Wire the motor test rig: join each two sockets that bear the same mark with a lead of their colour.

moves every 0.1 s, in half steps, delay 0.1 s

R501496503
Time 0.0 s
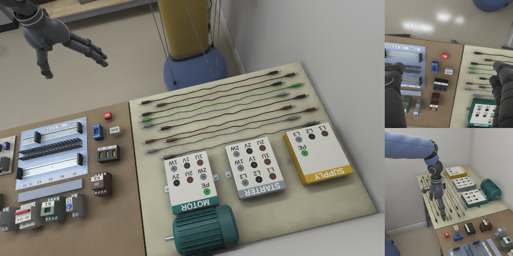C566 R391639371500600501596500527152t500408677i515590678m485590678e323506442

hold
hold
R503498504
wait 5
Rt500501500i500499500m500499500
Rt500509500i500491500m500491500
R501494503t500512500i500488500m500488500
Rt500511499i500489499m500489499
Rt500508499i500490499m500490499
Rt500507500i500489500m500489500
Rt500506500i500488500m500488500
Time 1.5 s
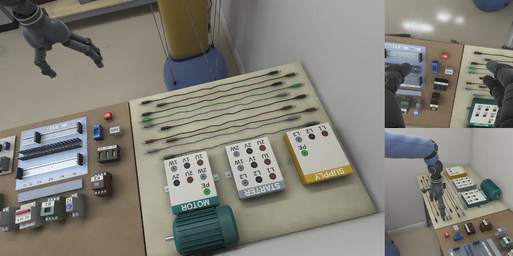C566 R391639371500600501596500527131t500422676i515576678m485576678e323506442

Rt500506500i500488500m500488500
Rt500507500i500488500m500488500
Rt500508500i500488500m500488500
Rt500508500i500488500m500488500
Rt500509500i500488499m500488499
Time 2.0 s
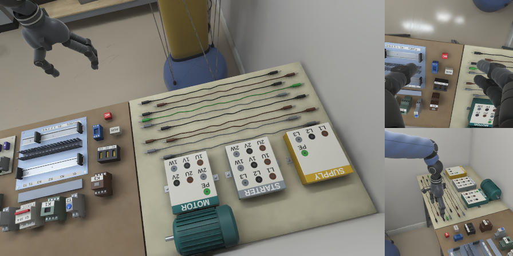C566 R391639371500600501596500527103t500432677i515558678m485558678e323506442

Rt500509500i500488493m500488493
Rt500510500i500488488m500488488
Rt500510500i500487484m500487484
Rt500510498i500489488m500489488
Rt500512491i500490493m500490493
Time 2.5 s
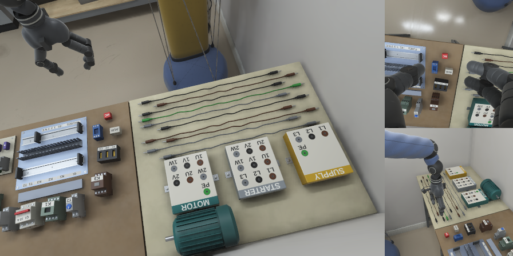C566 R391639371500600501596500527068t500446677i515537666m485537666e323506442

Rt500512486i500491498m500491498
Rt500512485i500495500m500495500
Rt500511490i500495500m500495500
Rt500508495i500495500m500495500
Rt500507498i500496500m500496500
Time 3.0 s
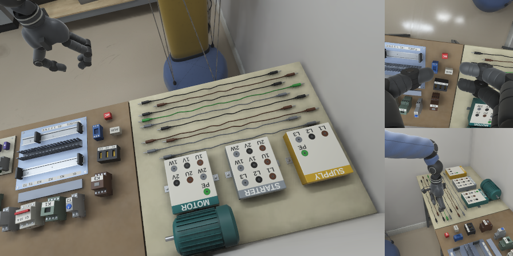C566 R391639371500600501596500527038t500465660i515526660m485526660e323506442

Rt500505500
Rt500506500
Rt500503500
Rt500506497i500496498m500496498
Rt500501500i500499500m500499500
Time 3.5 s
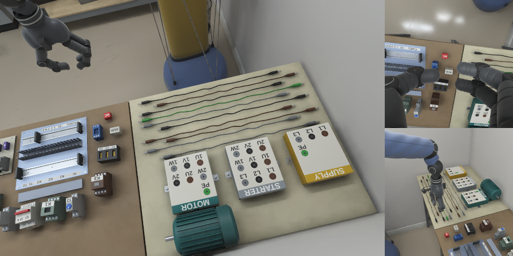C566 R391639371500600501596500527025t500474659i515522660m485522660e323506442

Rt500504499i500496499m500496499
Rt500500502i500502501m500502501
Rt500500501
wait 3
R503496504
R504494505
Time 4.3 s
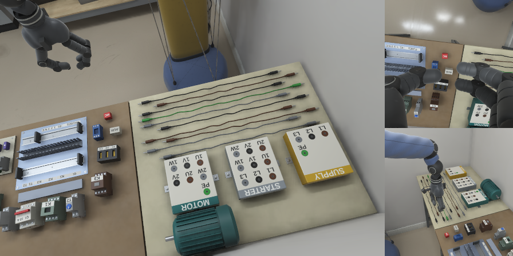C566 R391639371500600501596500527022t500477659i515521660m485521660e323506442

hold
hold
R503496504
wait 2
B496507506
B490516514
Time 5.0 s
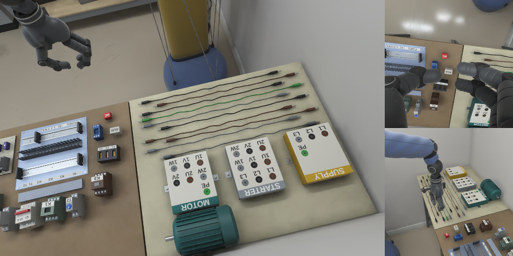C566 R392639371500600501596500527022t500477659i515521660m485521660e323505442

B487522519
B490517515
hold
hold
hold
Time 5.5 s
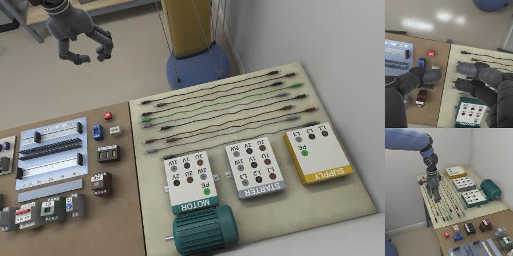C566 R407637375499600500595501531022t500477659i515522660m485522660e334505442

hold
hold
hold
hold
hold
